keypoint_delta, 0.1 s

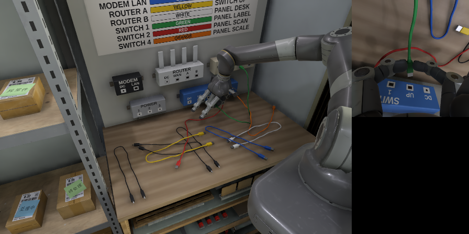R 179 625 935, -12 98 12, -80 -2 -60, 8, tips 0 -17 157, 30 126 156, 0 14 159, -30 126 155. Base. Camera 711, -2 59 81, 100 4 0

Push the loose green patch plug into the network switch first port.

R508509517503500501512501517t500509495i500500500m500487493r500499501 B500500500
